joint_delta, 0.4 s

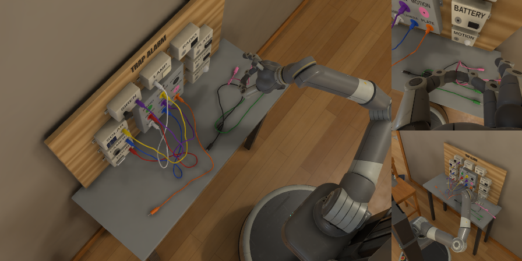R joints 78 85 123 116 121 -94 -42, 619 -92 180, 63 22 -74, 37 -93 4, 0, tips 0 -12 159, 30 94 176, 0 7 161, -30 94 177. Torso joints 497. Base. Camera 234 574 1490, 26 -28 -92, -70 -71 3

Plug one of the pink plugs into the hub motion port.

R504539450607416534571500t500504497i500500499m500492495r500500500 T502 B500500500
